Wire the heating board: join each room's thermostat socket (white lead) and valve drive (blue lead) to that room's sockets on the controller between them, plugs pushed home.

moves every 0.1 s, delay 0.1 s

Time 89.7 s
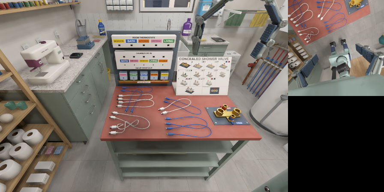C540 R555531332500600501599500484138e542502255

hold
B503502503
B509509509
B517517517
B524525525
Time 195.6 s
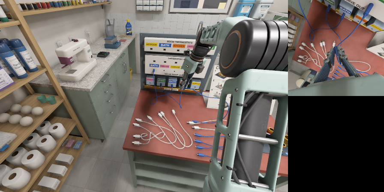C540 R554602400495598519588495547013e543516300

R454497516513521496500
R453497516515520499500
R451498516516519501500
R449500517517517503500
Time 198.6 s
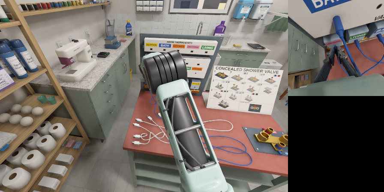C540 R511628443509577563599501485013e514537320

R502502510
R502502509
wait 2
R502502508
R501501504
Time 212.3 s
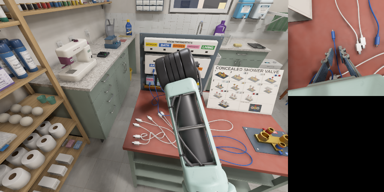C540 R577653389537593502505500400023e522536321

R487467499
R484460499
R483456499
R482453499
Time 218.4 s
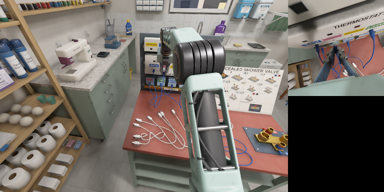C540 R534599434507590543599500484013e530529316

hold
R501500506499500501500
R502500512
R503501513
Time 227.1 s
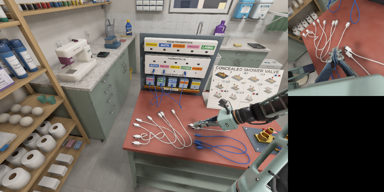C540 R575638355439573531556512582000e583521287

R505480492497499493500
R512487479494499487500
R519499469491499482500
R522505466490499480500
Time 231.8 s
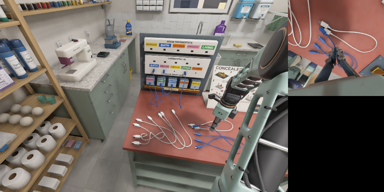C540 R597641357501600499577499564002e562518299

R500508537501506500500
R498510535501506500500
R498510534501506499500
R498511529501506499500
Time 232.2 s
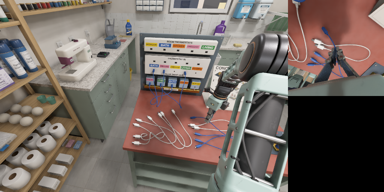C540 R597645373501600499583500556002e563527310

R498512523501505500500
R499515514501504500500
R500516506500503500500
R500511502500502500500
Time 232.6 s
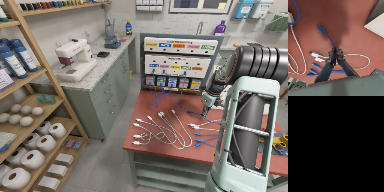C540 R596651381501600499587499550002e564533316

hold
hold
hold
hold
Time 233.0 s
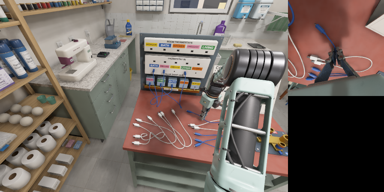C540 R596653382501600500587499549002e564533316

R500500500500500500521
hold
hold
hold
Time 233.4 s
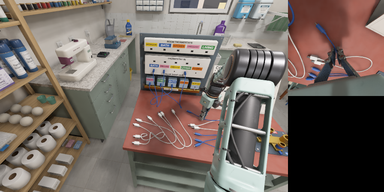C540 R596653382501600500587499549016e564533316

hold
hold
R500492500
R500478500501498501500
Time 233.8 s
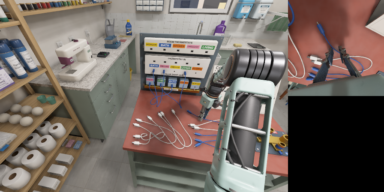C540 R596651382501600500587499549024e564533316

R497471505504492505500e503488487
R492473512509484510500
R487480518512478514500
R485486521513475516500
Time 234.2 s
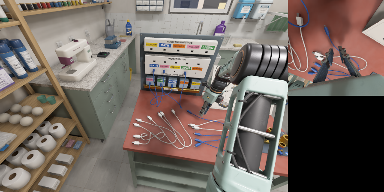C540 R594641385491599508578502563024e569529310

R484492522513475516500
R483497521513477516500
R486505517512480514500
R491516509509486510500
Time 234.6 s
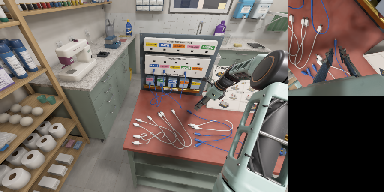C540 R587638394463591518549502587024e583537309

R494517503505492506500
R497509501
R499502500501499500500
hold
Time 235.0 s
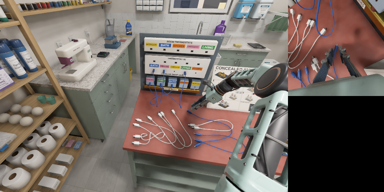C540 R585643396455587520540500592024e587541310

hold
R499502499500507501497
R498503498500514501500
R498503497501516501500
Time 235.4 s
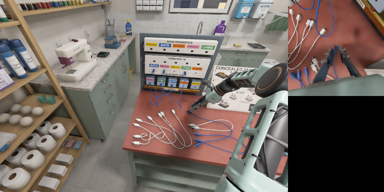C540 R585644396456587523546500589021e586539308

R497504498501516501500
R497504498501515501500
R497504498501515501500
R498504498500516501500
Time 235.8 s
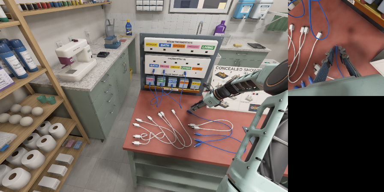C540 R583645395461586534565500576021e585533304

R498505498500515500500
R498510500500509500500
R497514502
R498516503
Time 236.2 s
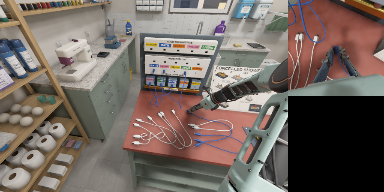C540 R583649394467585541578500563021e584532304

R498513503
R499507501
hold
hold
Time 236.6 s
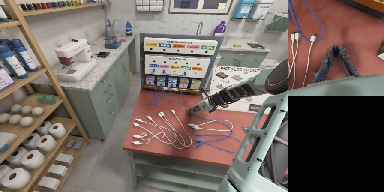C540 R582652395467585541577500563020e585534305

R499504501500500500490
R499504501500500500490
R499504500500500500490
R500503500500500500493
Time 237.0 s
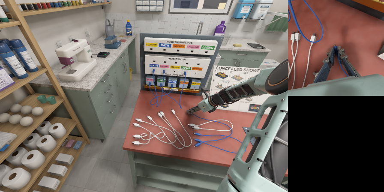C540 R582652395467585541578499563013e585534305

R500503500499500500493
R500503500499499500493
hold
R500503500500500500500
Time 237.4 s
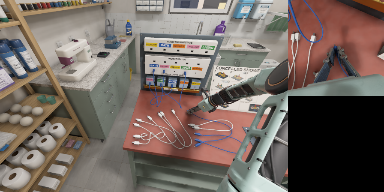C540 R582652395467585540577500563013e585534305

hold
hold
R500485501
R500468503499502502500
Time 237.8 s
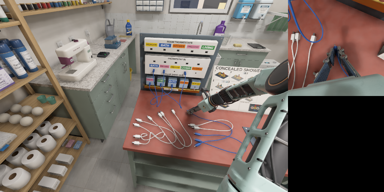C540 R582651395467585541577500563013e584533303

R496462515497510511500
R492470527495519521500
R493476531493523526500
R495476528493525528500
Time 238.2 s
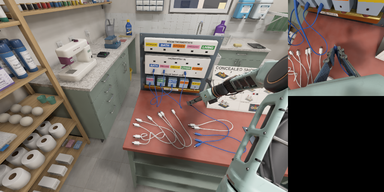C540 R579636405456578544587526542013e583534305

R496477527493526528500
R496480528494526528500
R494484530494524526500
R493489531494521523500
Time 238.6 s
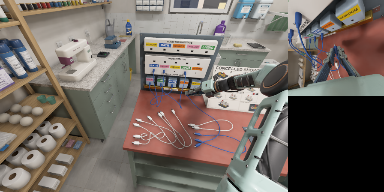C540 R578627417445563555577564504013e587539308

R495500528496516517500
R499510521498510510500
R501509512
R500503504500501501500
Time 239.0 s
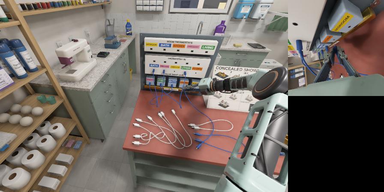C540 R576629426444555562564576489013e588546312

hold
R500500499
hold
hold
R501500505501501500500
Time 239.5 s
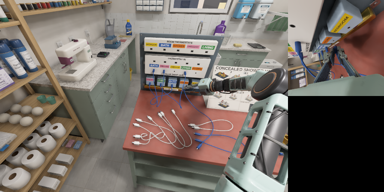C540 R576629426444555562564576489013e588546312

R502499511501502500500
R502500512
R502500510
R501500506501501500500
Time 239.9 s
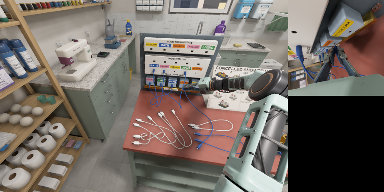C540 R577629430445555563563577489013e588549315

hold
hold
R501500507500500500500
R502501511
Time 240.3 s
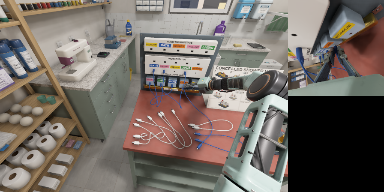C540 R577629431445554563563577489013e588549315

R502501511
R501501509
R501501508
hold
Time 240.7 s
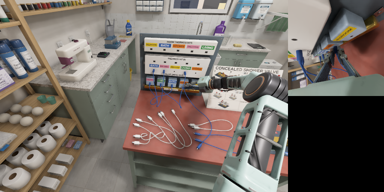C540 R578629433444555562563577489013e588551317

hold
R501501507
R500501503
R500501499
R500501498
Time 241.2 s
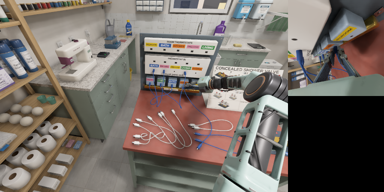C540 R577629433445554563563577489013e588550316

hold
hold
R500501499500500500510
hold
hold
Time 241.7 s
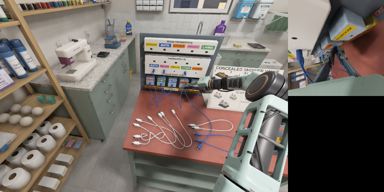C540 R577629432445554564563577489015e588550315

hold
R504495495
R512489485501498499500e500488491
R515489472502493494500e503484486
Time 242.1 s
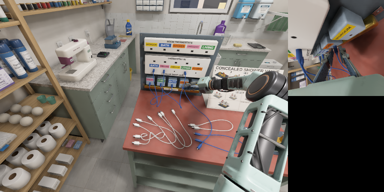C540 R579628430445554564563577489023e589547313

R512498461504485488500e505485483
R508505455506478485500e505488485
R506507456507474483500e505492489
R505507458507472483500
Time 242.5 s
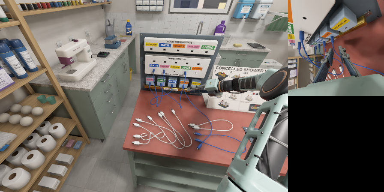C540 R584627413441560554576563512023e591541306

R503507459507470484500
R502507461508468484500
R501507463508468486500
R500507464507468488500
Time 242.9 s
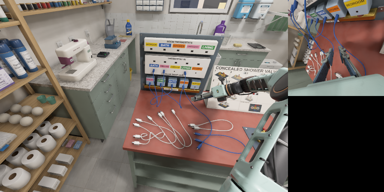C540 R585630396438570535574540554023e592539303

R500507464507467489500
R498507465508466490500
R497507465508466492500
R497506465507466494500
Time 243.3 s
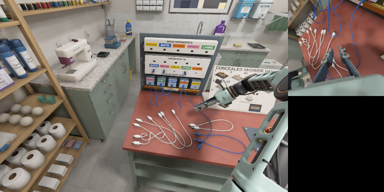C540 R585633380438577513543520588023e592538302

R498506464506466495500
R497506463505465497500
R497506462505465499500
R497506461505466500500
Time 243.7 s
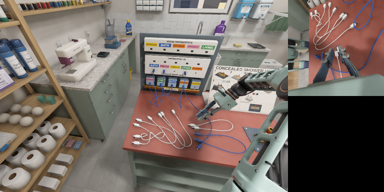C540 R583636364443581489494509599023e592537301

R497505459504467501500
R497504459503470502500
R497505462502475503500
R497508468501481503500
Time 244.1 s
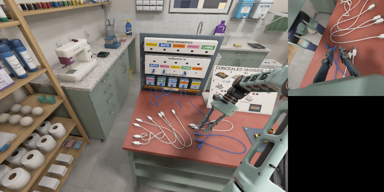C540 R582638346451582469449502586023e591533298

R496513479500486502500
R496513488500491502500
R498507495
hold
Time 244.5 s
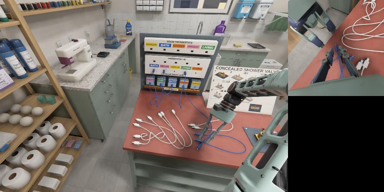C540 R580643338455580461434500575023e591534298

hold
R500500501
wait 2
R500500501
hold
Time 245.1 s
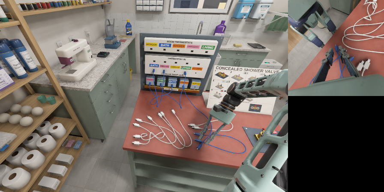C540 R581643338455581461434500575023e592534298

hold
hold
R497506497503501496497
R495512495506501493500
R495514495
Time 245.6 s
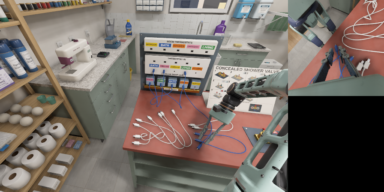C540 R580645337458583464435500576020e589531296

R497515497501500498500
R498516498
R497513498e500503505
R499507499e498501503
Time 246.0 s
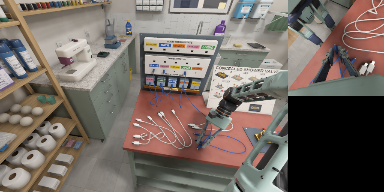C540 R578651336461585466435500576020e590532298

hold
hold
hold
R500501500500500500480
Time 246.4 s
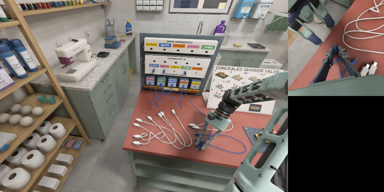C540 R578652336461585466435500576020e590532298

hold
hold
hold
hold
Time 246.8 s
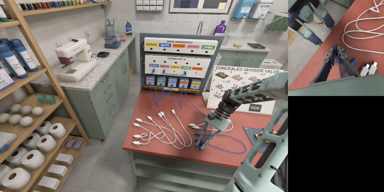C540 R578652336460585466435500576013e590532298

hold
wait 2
R500484500
R500468503500502498500
R504464518500511493500
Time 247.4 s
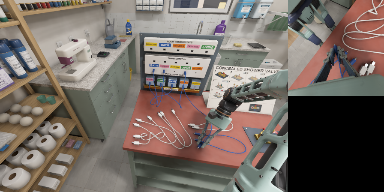C540 R578646336461586467436501577013e587528295

R509470534499520489500
R511474541499526486500
R510476541500530485500
R509477540502532485500
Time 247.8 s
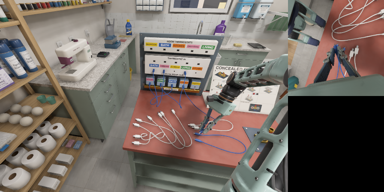C540 R583632355470594481476512596013e579524296

R508479538504533486500
R507480536505534488500
R505480536506535489500
R504481535507535491500
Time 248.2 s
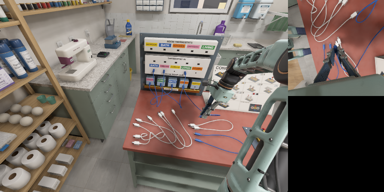C540 R585624369481598499523506597013e571519295

R502482535508534493500
R502481535510535495500
R502481535512535497500
R501480535513534499500
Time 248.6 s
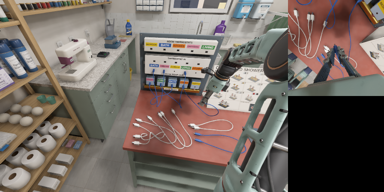C540 R586615387494597523573489567013e563515294

R501479536514534501500
R501479537515533504500
R501478538516532506500
R501476539516530507500
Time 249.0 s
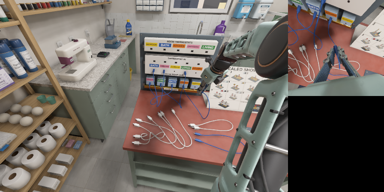C540 R587606401503591541595484527013e557514293

R500476540516527508500
R500477540515523509500
R501482537513518508500
R502496530510513506500
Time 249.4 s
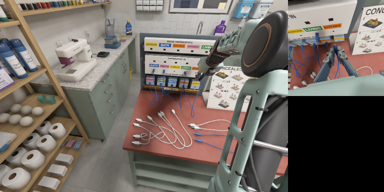C540 R587597418510581558599496490013e554515297

R503510521506507503500
R502510511503503501500
R501504503
hold
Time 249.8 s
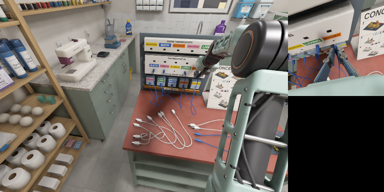C540 R588600424511578561598499483013e554518301

hold
hold
hold
hold
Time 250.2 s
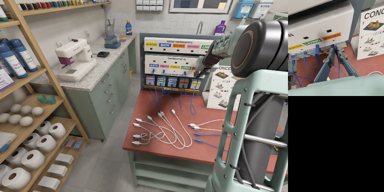C540 R588600424511578561598499483013e554518301

R500499499
hold
hold
hold
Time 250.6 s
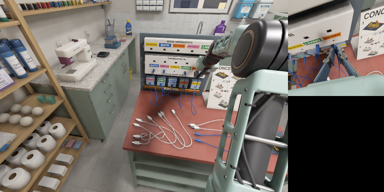C540 R588599424511578561598499483013e554517301

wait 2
R501501507500500501500
R502501513501500502500
R502501514
R501500511
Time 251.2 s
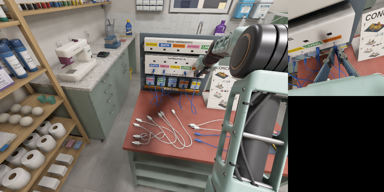C540 R588600428510578561598501483013e556520304

R500499507
hold
hold
hold
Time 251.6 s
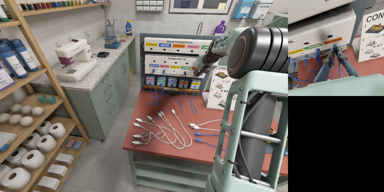C540 R588599429510578561598501483013e556521305

R499501498
R498501491
R498501490
hold
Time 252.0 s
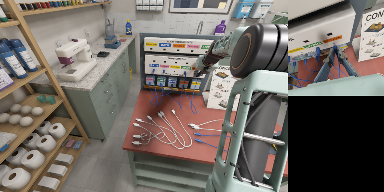C540 R588599426510578562598501483013e555519302

hold
hold
hold
R501499503498500500500
